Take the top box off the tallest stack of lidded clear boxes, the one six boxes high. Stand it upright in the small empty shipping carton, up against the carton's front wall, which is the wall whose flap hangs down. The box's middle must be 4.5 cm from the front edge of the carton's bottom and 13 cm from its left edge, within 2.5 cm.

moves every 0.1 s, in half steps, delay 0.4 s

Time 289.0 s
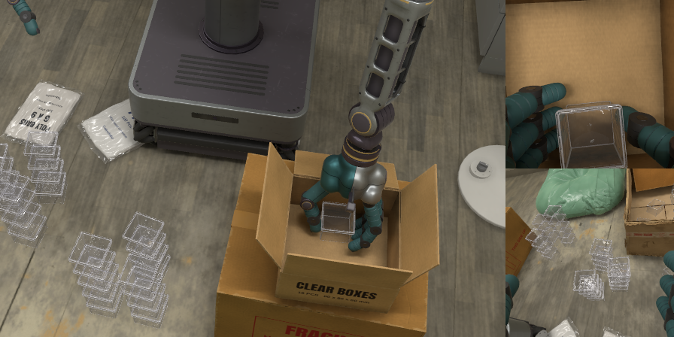C554 R351819581521562425403524493202t500381732i537616735m500616735r463616735e339654657 L576864472493597477402498520073t500552732i537455734m500450735r463453734e587674528

hold
L500500500
Lt500499500m500501500r500500499
Lt500501500m500500501r500500501
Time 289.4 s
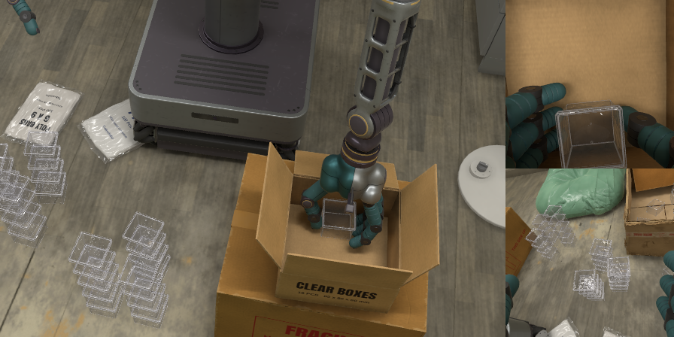C554 R351819581521562424403524493202t500381732i537616735m500616735r463616735e339654657 L577864474495598481402499520073t500552732i537454735m500450735r463453734e580673526

L500498502i500499500m500499500r500499500
Lt500502500i500498500m500498500r500498500
Lt500503500i500497500m500498500r500497500
Lt500504500i500496500m500497500r500496500
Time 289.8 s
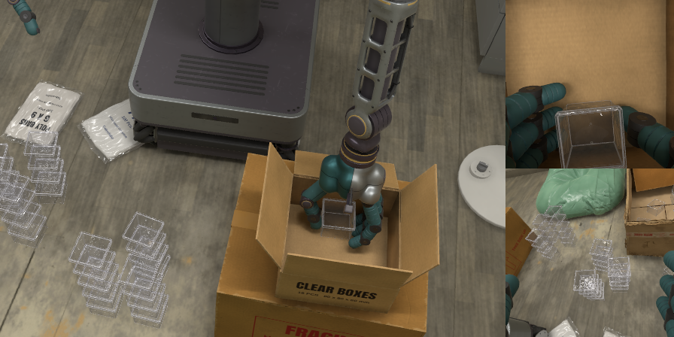C554 R351819581521562424403524493202t500381732i537616735m500616735r463616735e339654657 L577864474496598482402500520073t500552732i537454735m500450735r463453734e579673526

Lt500508500i500489500m500492500r500490500
Lt500510500i500487500m500490499r500488500
Lt500508500m500492499
hold
Lm500499500
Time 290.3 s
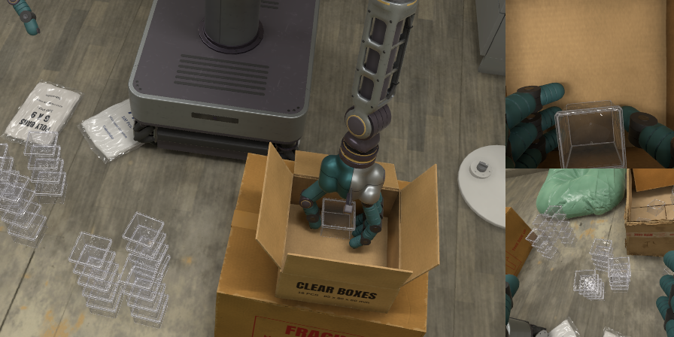C554 R351819581521562424403524493202t500381732i537616735m500616735r463616735e339654657 L577864474496598482402500520078t500555732i537452735m500448735r463451735e578673526

hold
L502490500
L502478498
L500458496
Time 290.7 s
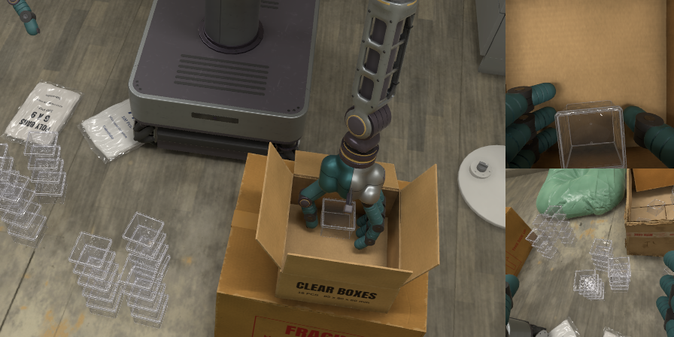C554 R351819581521562424403524493202t500381732i537616735m500616735r463616735e339654657 L577864474496598482402500520097t500564732i537439734m500439734r463439735e578673526

L500442496
L499424494
L499410494
L499396494
L501390496
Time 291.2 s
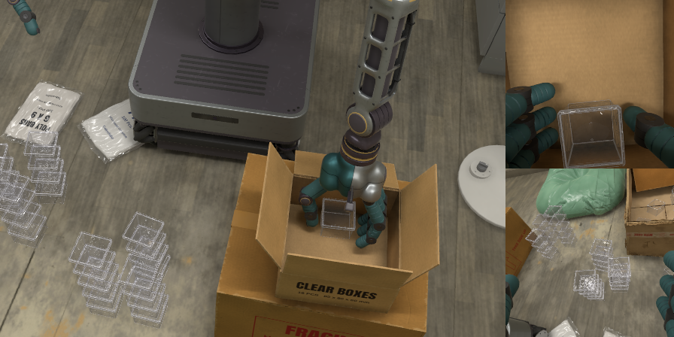C554 R351819581521562424403524493202t500381732i537616735m500616735r463616735e339654657 L577861474496598481402500520097t500564732i537439734m500438734r463439735e579669526

L502388498
L502390502
L501392506
L501394510
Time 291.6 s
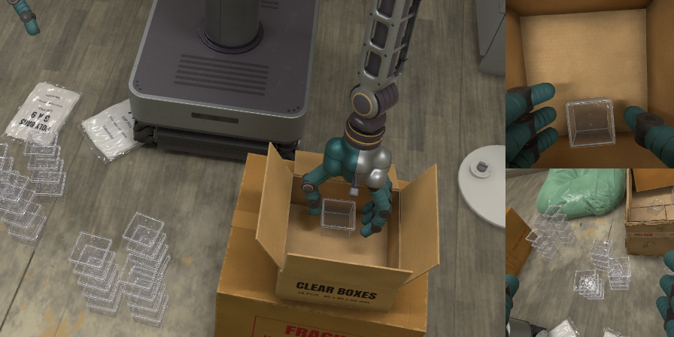C554 R351819581521562424403524493202t500381732i537616735m500616735r463616735e339654657 L576844473496598480402500520097t500564732i537439734m500438734r463439735e579653526

L502402514
L502414516
L504432518
L502450514
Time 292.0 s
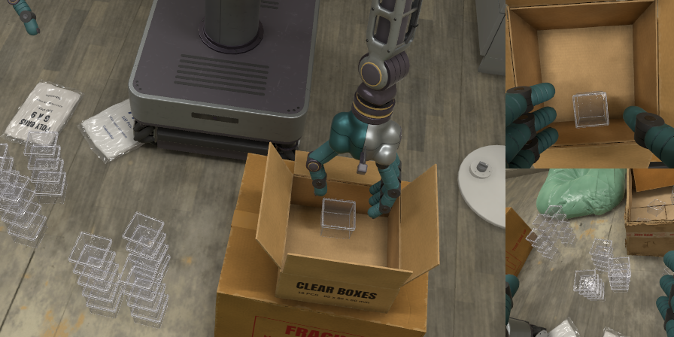C554 R351819581521562424403524493202t500381732i537616735m500616735r463616735e339654657 L576822473496598480402500520097t500564732i537439734m500438734r463439735e577632529

L503468510
hold
hold
L500500502
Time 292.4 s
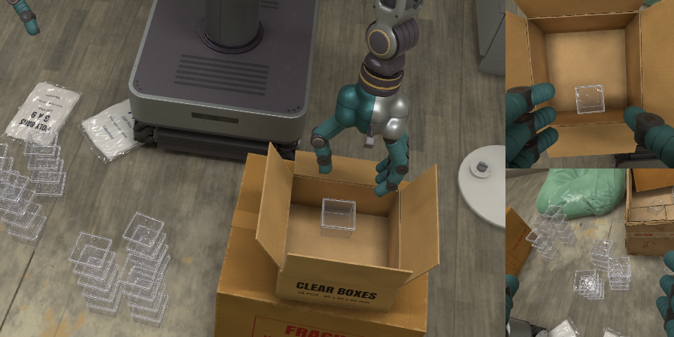C554 R351819581521562424403524493202t500381732i537616735m500616735r463616735e339654657 L577804476496598480402500520097t500564732i537439734m500438734r463439735e575615534

hold
hold
hold
hold
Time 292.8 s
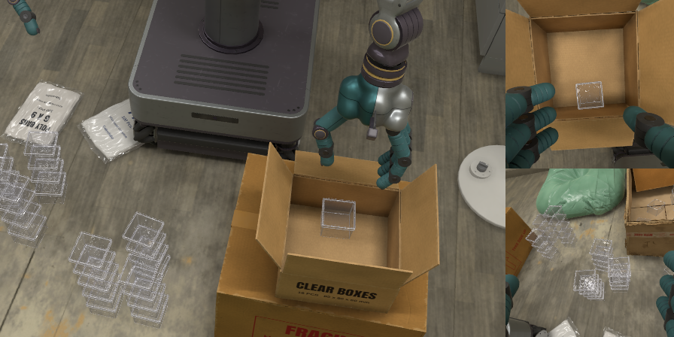C554 R351819581521562424403524493202t500381732i537616735m500616735r463616735e339654657 L577801477496598481402500520097t500564732i537439734m500438734r463439735e574612535

L502498500
hold
hold
L500498500
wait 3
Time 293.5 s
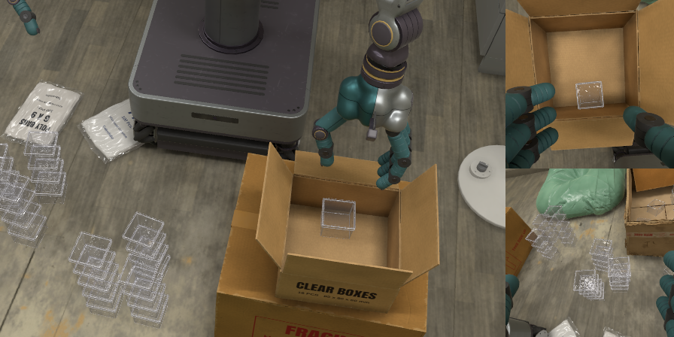C554 R351819581521562424403524493202t500381732i537616735m500616735r463616735e339654657 L577801477496598482402500520097t500564732i537439734m500438734r463439735e573612535

hold
hold
hold
hold
hold
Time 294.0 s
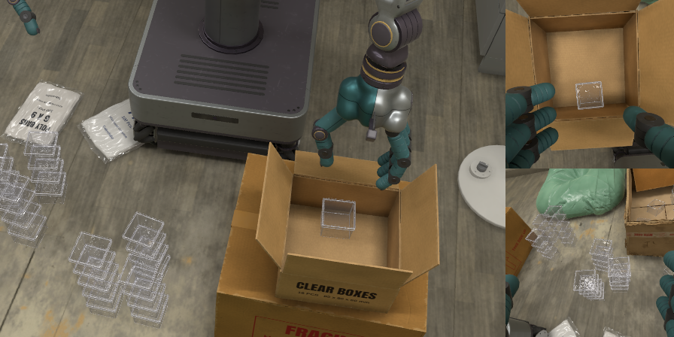C554 R351819581521562424403524493202t500381732i537616735m500616735r463616735e339654657 L577801476496598482402500520097t500564732i537439734m500438734r463439735e573612535

hold
hold
hold
hold
